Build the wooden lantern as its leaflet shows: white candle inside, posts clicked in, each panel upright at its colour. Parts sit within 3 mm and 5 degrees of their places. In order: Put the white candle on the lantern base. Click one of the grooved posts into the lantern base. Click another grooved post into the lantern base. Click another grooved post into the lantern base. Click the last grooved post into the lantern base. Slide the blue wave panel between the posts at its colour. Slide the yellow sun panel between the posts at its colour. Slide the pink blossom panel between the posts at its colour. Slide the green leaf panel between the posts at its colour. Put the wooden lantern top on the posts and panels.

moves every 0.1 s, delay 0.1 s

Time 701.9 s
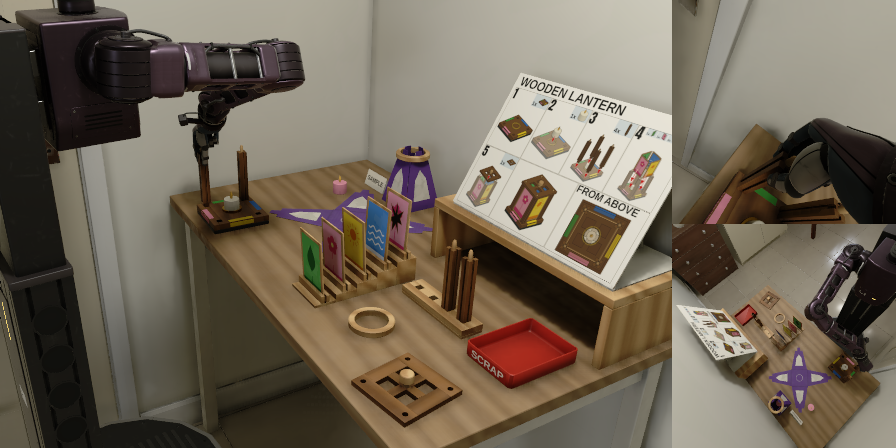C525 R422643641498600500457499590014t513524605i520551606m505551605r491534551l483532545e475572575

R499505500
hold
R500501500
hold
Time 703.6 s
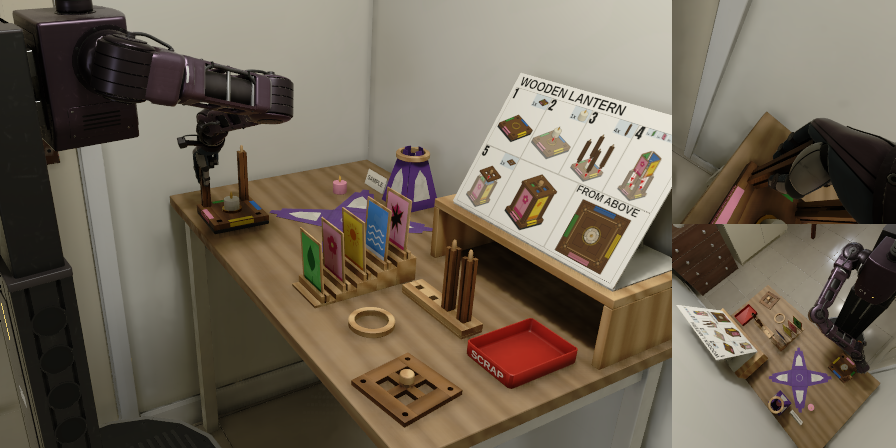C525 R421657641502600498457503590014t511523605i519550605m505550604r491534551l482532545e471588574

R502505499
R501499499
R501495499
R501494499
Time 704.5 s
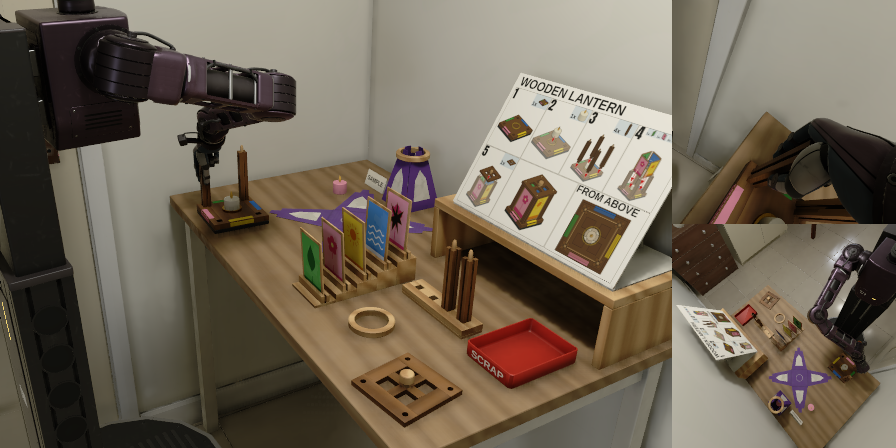C525 R422656641502600496457504590015t512523605i520551606m505551605r491534551l482532546e472587574

R500486500t500498500i500502500m500502500
R500473500t500496500i500504500m500504500
R500461500t500494499i500509499m500507499r500500501l500500501
R499455499t500496499r500500502l500500503
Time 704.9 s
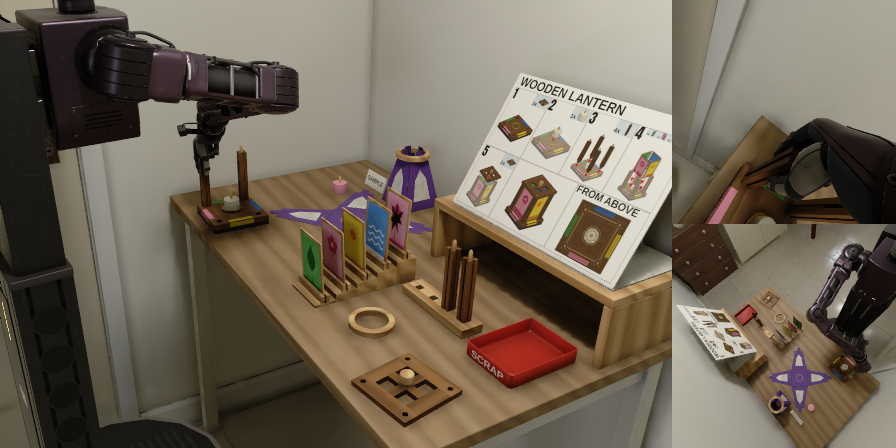C525 R422646641502600496458504591024t512519605i520555606m505555606r491534551l482532546e474580574

R498454499t501500500i500504500r500500504l500500502
R498460500i500501500
R499469500l501500501
R499479500r500500501
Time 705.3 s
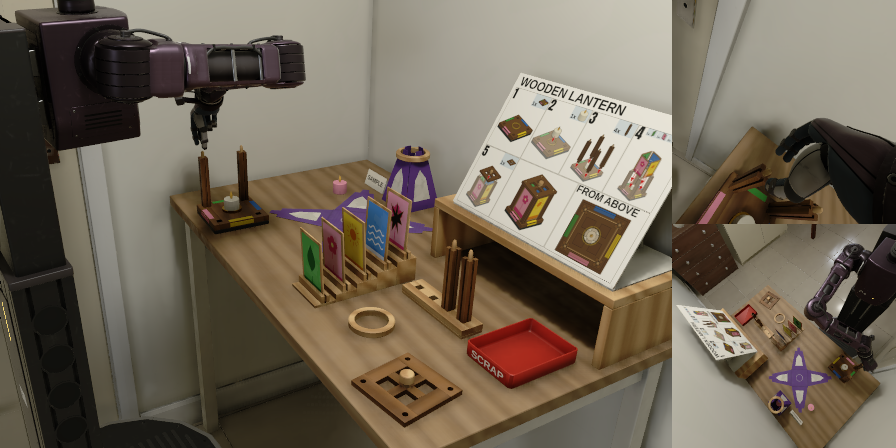C525 R422629641502600496458504590028t513518605i520559606m505559605r491534554l482532548e476569574

R499489500t500501500r500500501
Rl500501501
hold
R499500500
Rl500500501
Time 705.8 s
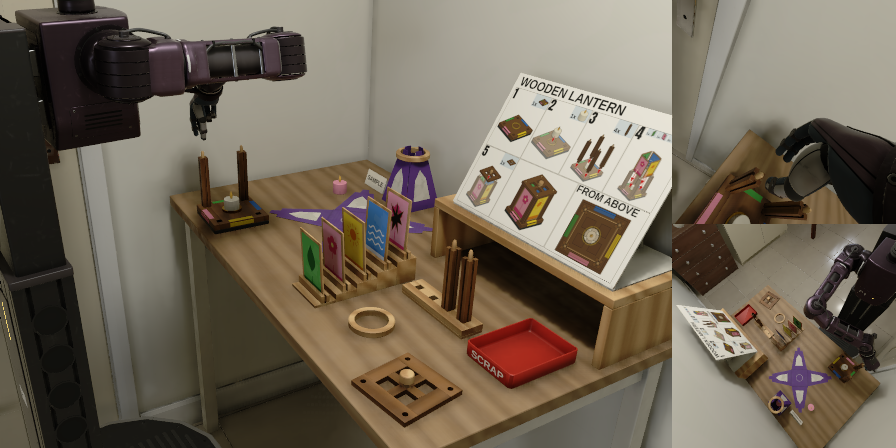C525 R422627641502600496458504590027t513519605i520560606m505559605r491534555l482532549e476567574

Rl500500501 B498496501
B493485503
B487471506
B482459509
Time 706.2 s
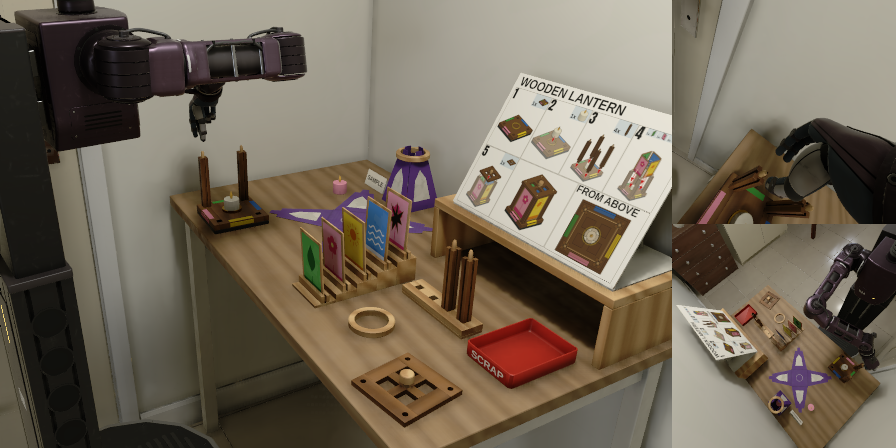C525 R422627636502600495457505590027t513519605i520560606m505559605r491534555l482533550e477567568

B480454510
B480456509
B484464508
B490477505
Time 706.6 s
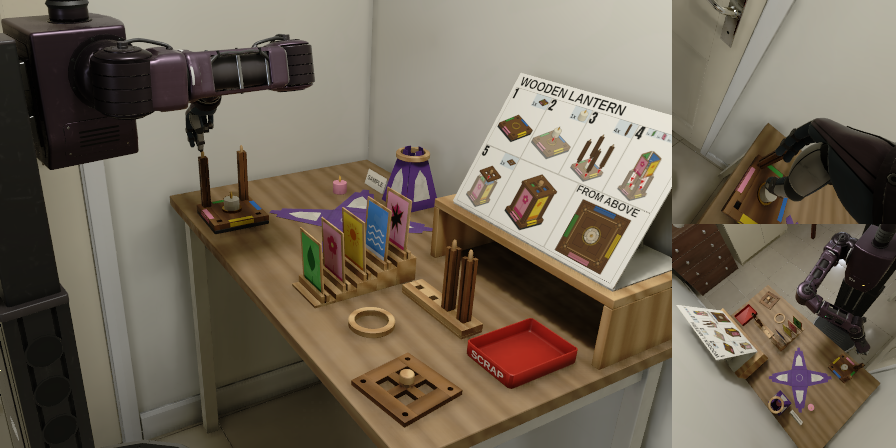C525 R424626615502600496454504589027t513519605i520560606m505559605r491534555l482533550e481567551

B496492502
hold
hold
R500500500
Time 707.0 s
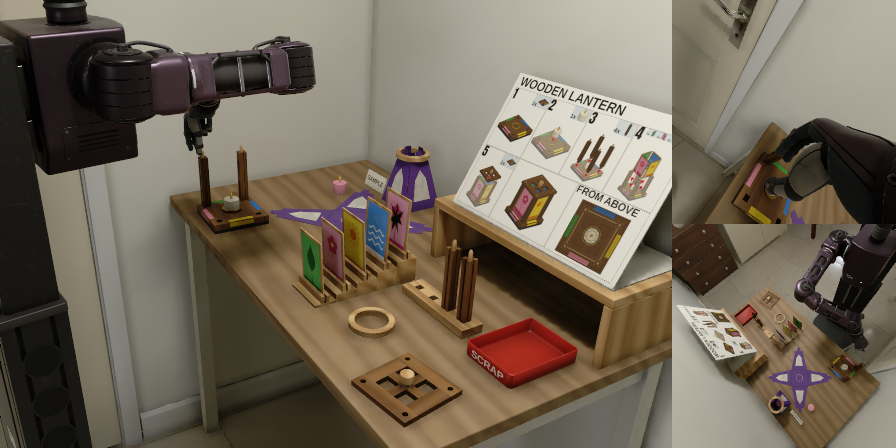C525 R424627615502600496454505589027t513519605i520560606m505559605r491534555l482533550e481567550

hold
hold
hold
hold
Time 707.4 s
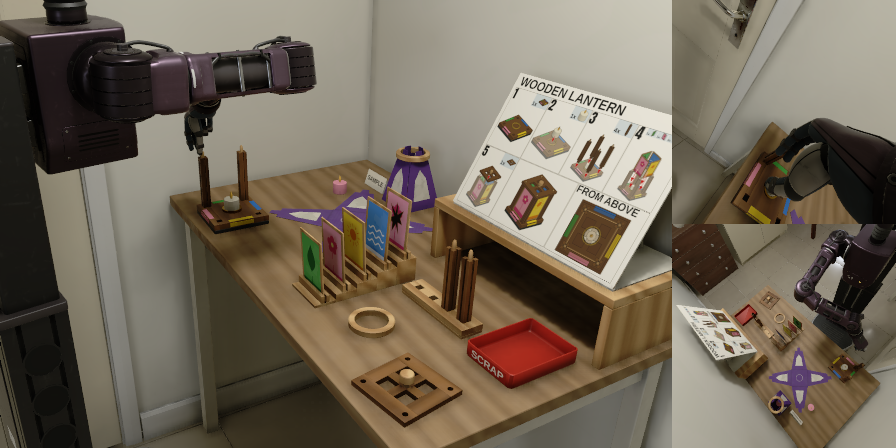C525 R424626614502600496454504589027t513519605i520560606m505559605r491534555l482533550e481567549

R507500494500503500500t500498500i500502500m500502500
R517501486500506500500t500493500i500507500m500507500
R529501478500510500500i500506500
R536501473500512500500
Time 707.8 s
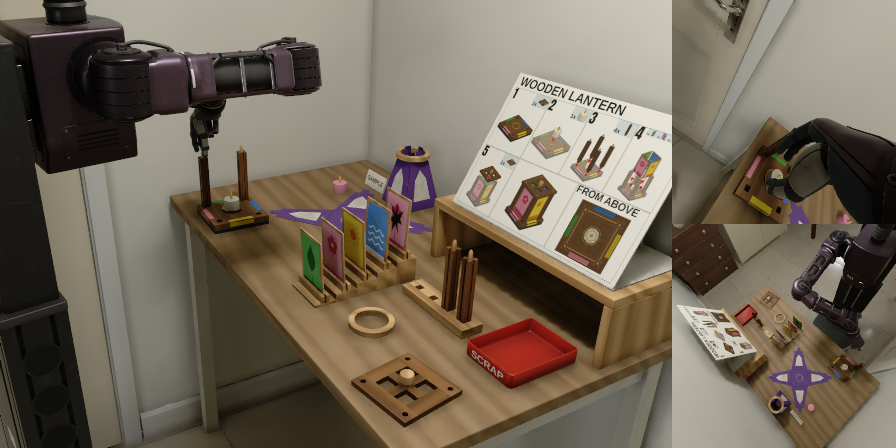C525 R431627609502600496461504592037t513514605i520565606m505565605r491534555l482533550e486567543

R540501469501514500500
R542502468501515500500
R542502468500515500500
R542502468500514500500
